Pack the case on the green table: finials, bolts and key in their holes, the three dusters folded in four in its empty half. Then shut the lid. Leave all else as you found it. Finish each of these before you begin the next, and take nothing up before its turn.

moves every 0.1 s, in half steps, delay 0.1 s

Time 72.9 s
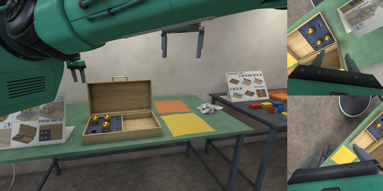C518 R531506381499600500413500550110e540475291 L398544466504600506413500550064e304481488

L415486561
L410490557500502500500
L406496550501504502500
L402504540501506502500
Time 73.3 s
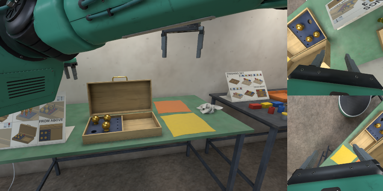C518 R531506381499600500413500550110e540475291 L380542479504600506414501551064e283483476

L400510533501506502500
L399514528500508500500
L400516525500508500500
L397516525501508502500
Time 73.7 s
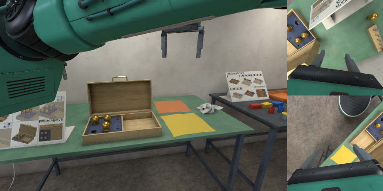C518 R531506381499600500413500550110e540475291 L360544486505600506417501556064e265487460

L397516525501508502500
L400516525500508500500
L401518523500508500500
Re501498502 L399520519501508502500e461512427
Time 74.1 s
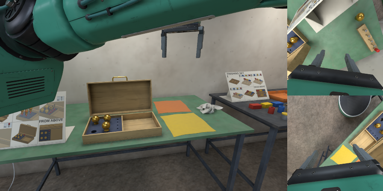C518 R531506381499600500413500550110e540475291 L340548491505600506420501560064e254488443

L400526514501508502500e467514429
L406538500e472512430
L412550487498502501500
L417558477
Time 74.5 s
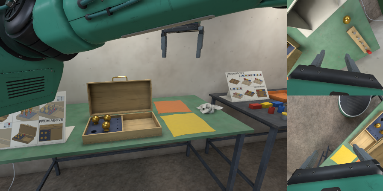C518 R531506381499600500413500550110e540475291 L320555493505600505423500564064e247490427

L422562471
L431570466
Re500498500 L438574466e489500453
L448584467e494500468
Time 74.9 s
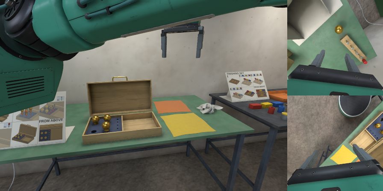C518 R531506381499600500413500550110e540475291 L305569487505600505423501564064e244490415

L460588471e497500483
L471584473501502502500e500496500
L480576475e502496511
L487560480e503498512
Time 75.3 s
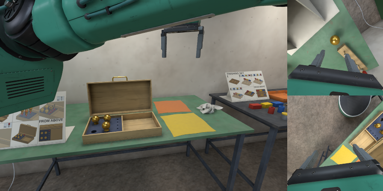C518 R531506381499600500413500550110e540475291 L297586482505600505424500565064e244489414

L490544485e503502512
L493520493
L497506495
hold
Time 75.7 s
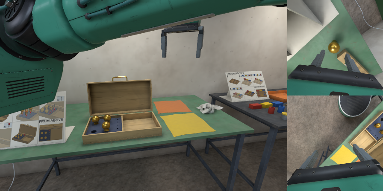C518 R531506381499600500413500550110e540475291 L295594479504600505424500565064e244489416

hold
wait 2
L502500499
hold
L502498499
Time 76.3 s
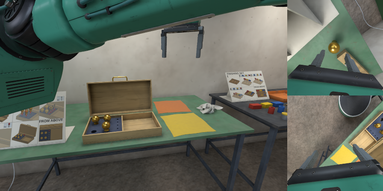C518 R531506381499600500413500550110e540475291 L296595479504600505424500565064e244489416

hold
hold
L501510497
L501522497
L502536499
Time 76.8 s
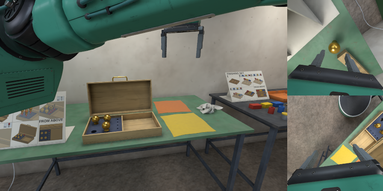C518 R531506381499600500413500550110e540475291 L296597479504600505424500565064e244489418

L502544499e511490547
L502550499e515486557
L502550499e517490560
L502540499e515496547
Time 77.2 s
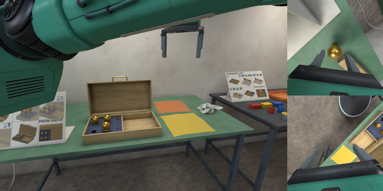C518 R531506381499600500413500550110e540474291 L296607479505600505424500565064e247488429

L502528496e511500533
L502514496e506500517
Le502500506
hold
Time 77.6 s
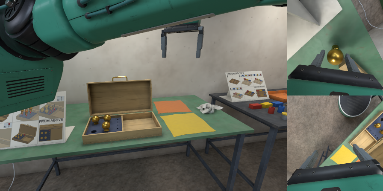C518 R531506381499600500413500550110e540475291 L297611479505600505424500565064e249487433

hold
L499498498502500499495
hold
L499498498500500500495
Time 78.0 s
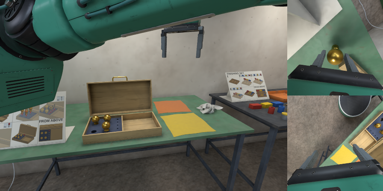C518 R531506381499600500413500550110e540474291 L297611479505600506424500565059e249487432

hold
L499500498500500500495
L499500498
L499500498500500500495
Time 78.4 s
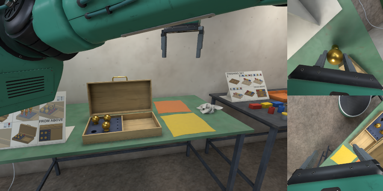C518 R531506381499600500413500550110e540474291 L297611479505600505424500565049e249487433

hold
L499498498500500500495
L499498498500500500504
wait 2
Re500500500 L500482500e498490497
L502464503e497484488
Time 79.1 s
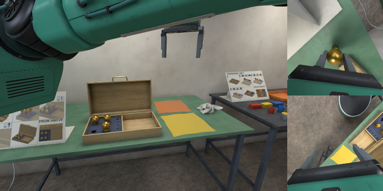C518 R531506381499600500413500550110e540475291 L297611479505600505424500565048e249487432

L500442504
L503424508
L504410510
L509404514
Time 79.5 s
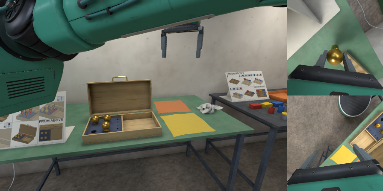C518 R531506381499600500413500550110e540475291 L297598481505600505424500565048e246483424

L518404517e489494464
L529406520e493502478
Re501502502 L540412522e500508496
L548418524
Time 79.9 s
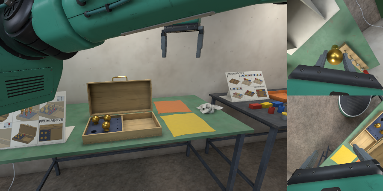C518 R531506381500600500413500550110e540474291 L301578485504600506424500565048e245482419

L555420524
L557418526502498499500
L558422525
L560422524
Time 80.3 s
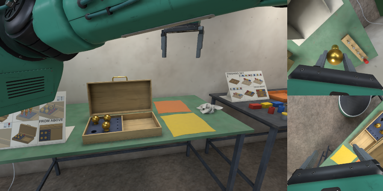C518 R531506382499600500413500550110e540475291 L312562490504600506423500564048e246484425

L568428514
L576438504
L585452492
L591462483
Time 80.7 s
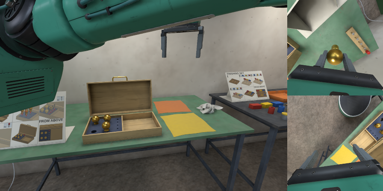C518 R531506381499600500413500550110e540475291 L327548493504600506423499564048e251486437

L594472473
L594476469
L593480467
L593480467
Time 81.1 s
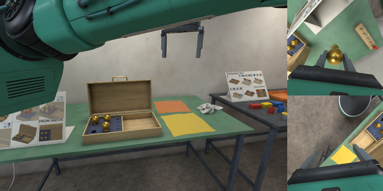C518 R531506381499600500413500550110e540475291 L346543488504600506423499564048e259488452

Re500498500 L593480467e562500579
L594478469e570494581
L594478469
L593480467499500498500
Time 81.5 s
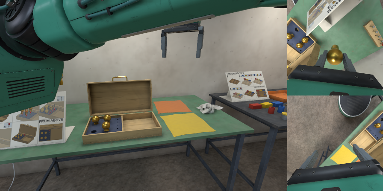C518 R531506381499600500413500550110e540475291 L366539482504600506423499564048e274487469

L591484461
L588490456499498498500
L583500448500496500500e598500561
L578510439500492500500e599498556
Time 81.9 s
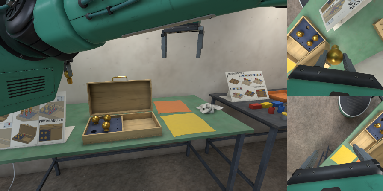C518 R531506381499600500413500550110e540475291 L385537474504600506423500563048e293488483

L573516432502492499500e598504547
L569520430501490497500e601508540
L567522429499490498500
L567524429499490498500
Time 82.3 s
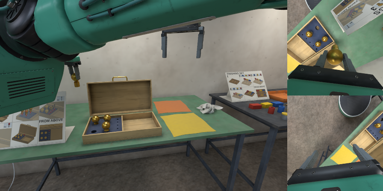C518 R531506381499600500413500550110e540475291 L400541460504600507418499558048e315489491

L567526429499490498500
L563530432499492498500
L556544439500492500500
L547560447500494500500
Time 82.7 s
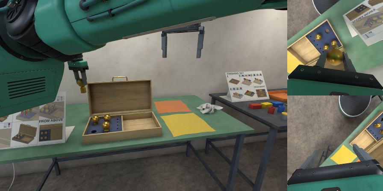C518 R531506381499600500413500550110e540475291 L414547446504600506415500552048e338494495

L532576461
L519588474501498497500e535552492
L508596483e520554490
L506598487e513560487
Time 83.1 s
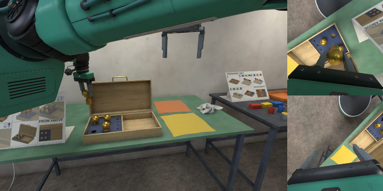C518 R531506381499600500413500550110e540475291 L421564439504600507413500550048e348505494

L505598490e512558485
L505594492
L501588494
L498580497500500500500
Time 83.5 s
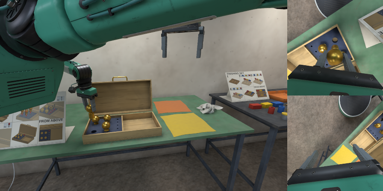C518 R531506381499600500413500550110e540475291 L423584437504600506413500550048e349517491

L496562498
L497542499
L497520499
L497506499
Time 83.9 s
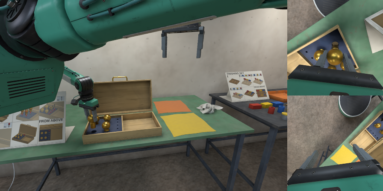C518 R531506381499600500413500550110e540475291 L422597437503600506413500550048e349523489

hold
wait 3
L496496500
hold
hold
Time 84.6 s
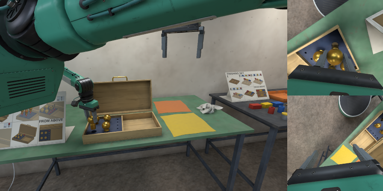C518 R531506381499600500413500550110e540475291 L422597437504600506413500550048e348523489

hold
Le509482506
L499498498e525458513
Le534440516
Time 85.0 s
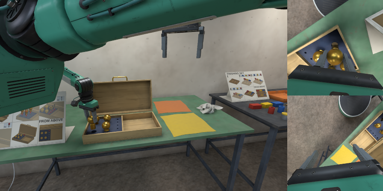C518 R531506381499600500413500550110e540475291 L422597437504600506413500550048e351519490

Le537436514
Le537440510
Le528454506
hold
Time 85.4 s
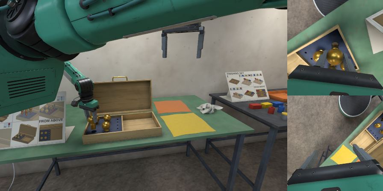C518 R531506381499600500413500550110e540475291 L422597437503600507413500550048e358507492

hold
hold
hold
hold
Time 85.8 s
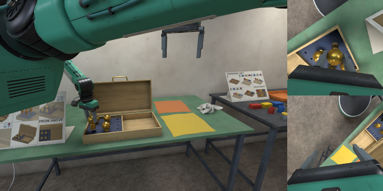C518 R531506381499600500413500550110e540475291 L422597437503600506413500550048e358507492

L497502499
L497506499
L499512498
L499516498
L499522498
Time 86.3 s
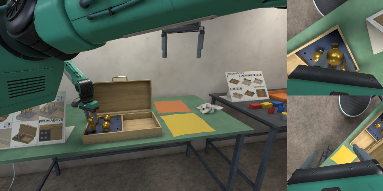C518 R531506381499600500413500550110e540475291 L422599436503600506413500550048e358509492

L497524499
L497524499
L497522499
L497522499
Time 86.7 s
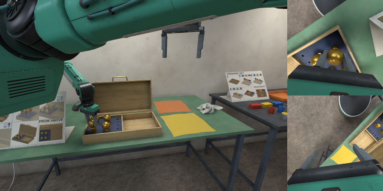C518 R531506381499600500413500550110e540475291 L422604436503600506413500550048e358512491

L497520499e505510497
L497514499e506504498
L497510499
hold
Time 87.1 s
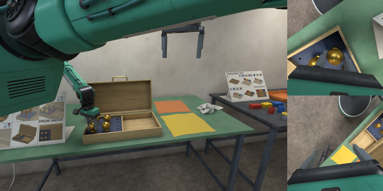C518 R531506381499600500413500550110e540475291 L422608436503600506413500550048e359514490

hold
hold
L499500498500502500515
hold
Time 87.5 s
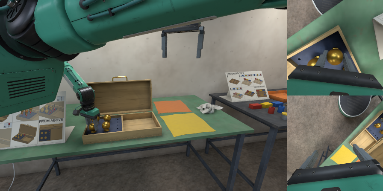C518 R531506381499600500413500550110e540475291 L422609436503600506414500550056e359514490

hold
hold
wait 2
L498480501
L498460501
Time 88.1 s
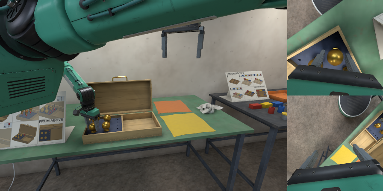C518 R531506381499600500413500550110e540475291 L422608436503600506414500551063e359514490

L500438500
L499422498e498452511
L500404500e495434515
L499396503e492428514
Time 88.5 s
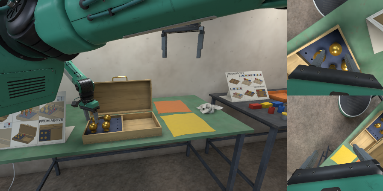C518 R531506381499600500413500550110e540475291 L423592437504600506414500551063e358504493

L494394509e478430514
L486394516e467432511
Re501498502 L480396524e456428509
L474400530e443432507
